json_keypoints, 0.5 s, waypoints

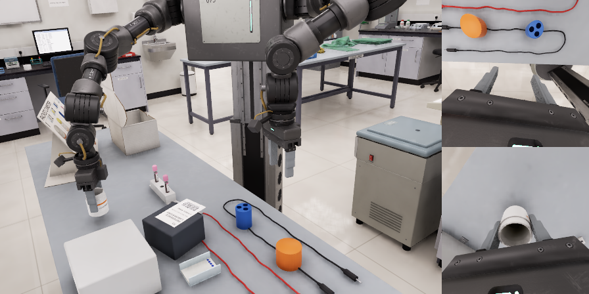R 632 -239 62, 0 0 -100, -88 -48 0, 56. L 473 272 178, 0 0 -100, -71 -71 0, 70. Base. Camera 1265 486 580, -83 -40 -38, -41 91 -6
{"right": {"points": [631.2, -238.5, 182.3, 665.1, -220.3, 62.3, 598.1, -257.1, 62.2]}, "left": {"points": [473.1, 271.9, 298.3, 441.1, 239.8, 178.4, 504.6, 303.5, 178.2]}, "base": [0.0, 0.0, 0.000]}

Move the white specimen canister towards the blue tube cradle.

{"right": {"points": [548.5, -101.8, 260.3, 579.9, -84.4, 140.4, 517.2, -118.9, 140.3]}, "left": {"points": [514.5, 176.9, 223.5, 482.2, 145.7, 103.5, 546.9, 208.4, 103.5]}, "base": [0.2, 0.0, 0.000]}
